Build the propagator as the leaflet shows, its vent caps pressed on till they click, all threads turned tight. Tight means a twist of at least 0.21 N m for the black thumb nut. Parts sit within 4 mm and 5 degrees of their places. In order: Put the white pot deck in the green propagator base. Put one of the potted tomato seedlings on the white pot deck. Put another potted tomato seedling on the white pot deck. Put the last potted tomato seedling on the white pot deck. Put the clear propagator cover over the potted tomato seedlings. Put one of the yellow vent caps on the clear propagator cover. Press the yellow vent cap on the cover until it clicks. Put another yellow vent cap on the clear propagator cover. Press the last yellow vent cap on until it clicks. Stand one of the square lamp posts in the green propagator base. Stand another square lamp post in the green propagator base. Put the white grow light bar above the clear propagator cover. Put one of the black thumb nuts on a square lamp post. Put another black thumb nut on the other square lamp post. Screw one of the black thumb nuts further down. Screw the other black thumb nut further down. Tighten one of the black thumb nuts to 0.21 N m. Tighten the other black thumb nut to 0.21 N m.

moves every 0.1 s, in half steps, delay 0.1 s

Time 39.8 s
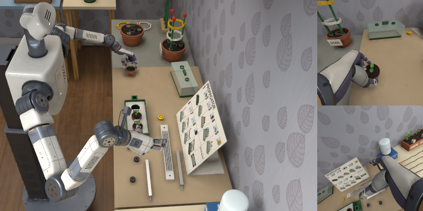C545 R513762471530557576585519452096t515488623i524605624m506606625r490540566l479539560e432799434 L482864695522584450409500459036t516489625i515419626m506457574r490460566l479461559e377796685

Lt500488499i501511499m500500497l501500497
Lt500488498i501512498m500500497r500500497
Lm500500497r500500497l501499497
Lm500500497
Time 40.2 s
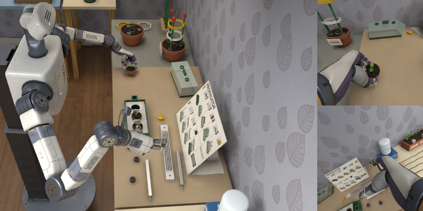C545 R513762471530557576585519452096t515488623i524605624m506606625r490540566l479539560e432799434 L482865695522584451409500459033t515487624i516421625m506456569r490460561l479460555e377796685

L500498500t501488499m500500497r500500497l500500498
L500492500m500500497r500499497l500500498
L502472495
L502450486m500500497r500499498l500499498e489456519
L504430462500498500500e483434524
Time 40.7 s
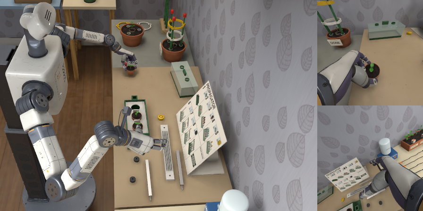C545 R514762471530557576585519452096t515488623i524605624m506606625r490540566l479539560e432799434 L483861694522584451409500459033t515487624i516421625m506456566r490459558l479460553e376791686

L507420432500496500500e477450513
L510430402500494500500m500499498r500499499l500499499e472496492
L513448385500492500500e476536478
L516464377498490501500e491552476
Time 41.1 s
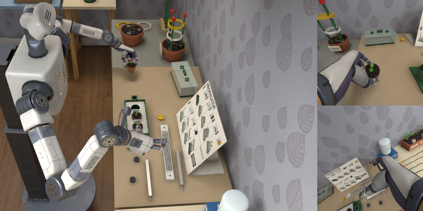C545 R513762471530557576585519452096t515488623i524605624m506606625r490540566l479539560e432799434 L484847678523584452410500456034t515487624i516421625m506456563r490459557l478459551e370788686

L516476372498490501500r499499499
L517482370500490500500
L515484371500490500500
L516486368499490498500
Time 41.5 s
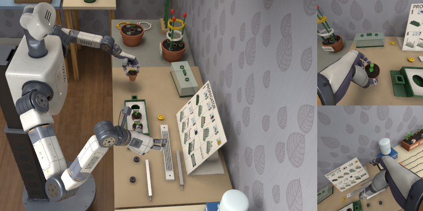C545 R514762471530557576585519452096t515488623i524605624m506606625r490540566l479539560e432799434 L488841652527584454413500450034t515487624i516421625m506455562r490458556l478459551e373803680

L517490370497490499500
L517502374498492501500
L515516379500494500500
L512530396500494500500
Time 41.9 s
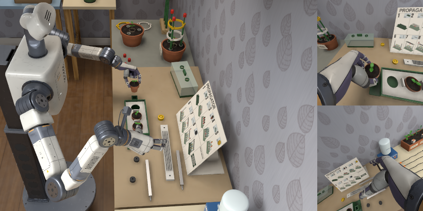C545 R513762471530557576585519452096t515488623i524605624m506606625r490540566l479539560e432799434 L492841625530584455417500444034t515487624i516421625m506455562r489458556l478459551e385822666

L509536418500496500500
L506536444500498500500e511536450
L503532465500498500500e504520467
L501518484e499510485
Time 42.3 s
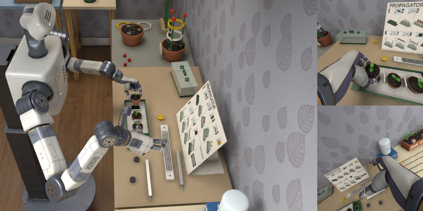C545 R513762471530557576585519452096t515488623i524605624m506606625r490540566l479539560e432799434 L494848609532584456419500442034t515487624i516421625m506455562r489458556l478459551e388831654

L499508494e499504494
Lt502488499i500511499r500499500
L498500501
hold
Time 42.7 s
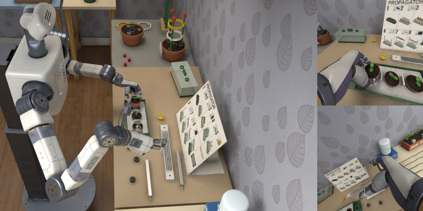C545 R513762471530557576585519452096t515488623i524605624m506606625r490540566l479539560e432799434 L494849608532584456419500441034t516487624i515421625m506455562r490457556l478459551e388831654

hold
hold
L501500502
hold
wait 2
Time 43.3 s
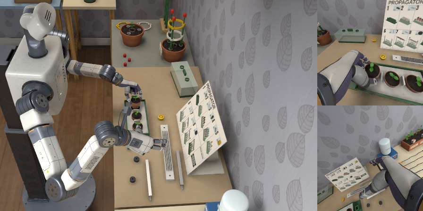C545 R513762471530557576585519452096t515488623i524605624m506606625r490540566l479539560e432799434 L494849608532584456419500441034t516486624i514420625m506455562r490457556l478459551e388831654

L498502501502500499500
L498508501504500498500
L500522500t500488499i502512499
L500536500
L500542500
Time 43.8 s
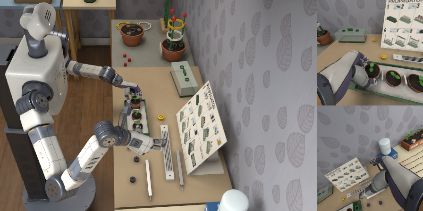C545 R513762471530557576585519452096t515488623i524605624m506606625r490540566l479539560e432799434 L494854608532584457419501441034t516486624i515420625m506455562r490457556l478459551e386832653

L500540500
L500528500
L498514501
L500504500
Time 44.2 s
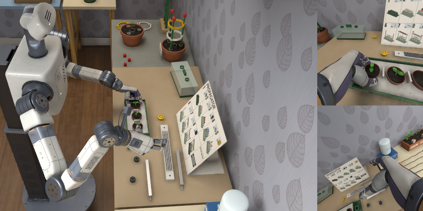C545 R513762471530557576585519452096t515488623i524605624m506606625r490540566l479539560e432799434 L494860608532584457419501441034t516486624i515420625m506455562r490457556l478459551e384832651

L500500500
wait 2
Lt500494500i500506500
Lt501500500i500501500
Lt500502500i500498500
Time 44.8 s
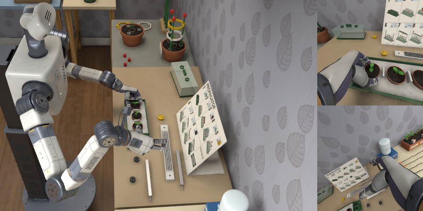C545 R513762471530557576585519452096t515488623i524605624m506606625r490540566l479539560e432799434 L494860608532584457419501441035t516487625i515420626m506455562r490457556l478459551e384832651

Lt500504500i500496500
Lt499510500i500490500m500501503r500501502l500501501
Lm500501507r500500504l501503503
Lt499506500m500502507r500501504l501502505
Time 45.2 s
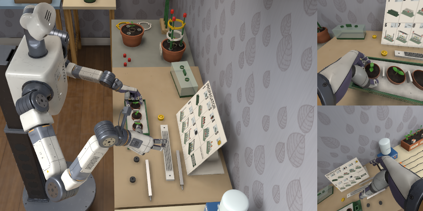C545 R513762471530557576585519452096t515488623i524605624m506606625r490540566l479539560e432799434 L494860608532584457419501441047t516496625i515411626m506456566r490458558l478460552e384832651

Lt500501500i500499500m500500506l501501503
L500498500m500500505r500503504l500500502
L500496500r500502505l500500502
L503482501m500500503
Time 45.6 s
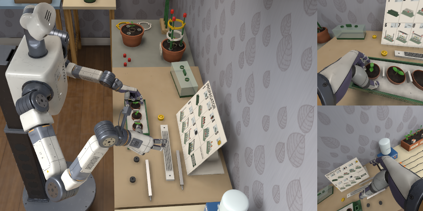C545 R513762471530557576585519452096t515488623i524605624m506606625r490540566l479539560e432799434 L494860608532584457419501441048t515497625i515410626m506457573r490460563l478461556e384832651

L507462505l501500502e518494514
L518442518499492498500r500500501l501500502e530496512
L535424536498482496500e543504502
L557426555499472494500l500500502e559512489
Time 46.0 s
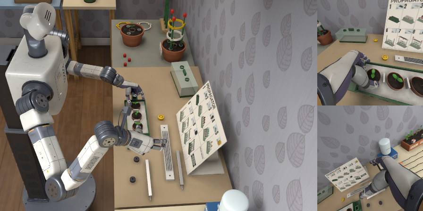C545 R513762471530557576585519452096t515488623i524605624m506606625r490540566l479539560e432799434 L498848612536584459423502436048t515497625i515410626m506457574r490460566l479461558e390832653

L575446568497464495500e567512483
L586466581497460495500
L590478585497458493500
L593486586497456490500
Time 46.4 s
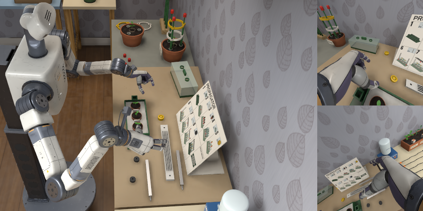C545 R513762471530557576585519452096t515488623i524605624m506606625r490540566l479539560e432799434 L515839629550581469443503418048t515497625i515410626m506457574r490460566l478461560e404834649

L592492585497454490500
L592494585498454492500e585498465
L592494585498454492500e590488470
L594494585497452490500e596480469
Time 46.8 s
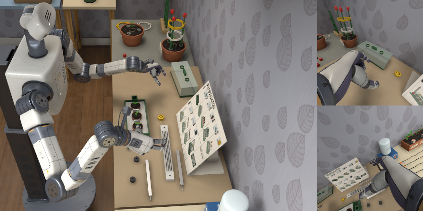C545 R513762471530557576585519452096t515488623i524605624m506606625r490540566l479539560e432799434 L535837648562577486473504404048t515497625i515410626m506457574r490460566l478461560e422834642

L594496585496452491500
L592504585498456492500
L591514583498460492500
L582526574499464494500
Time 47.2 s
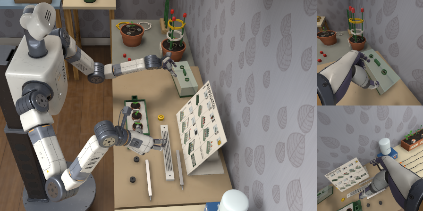C545 R513762471530557576585519452096t515488623i524605624m506606625r490540566l479539560e432799434 L554838666568573504504502400048t515497625i515410626m506457574r490460566l478461560e442827636

L570536562499470494500
L550538545500478496500
L534534530501486497500
L519524517499492498500
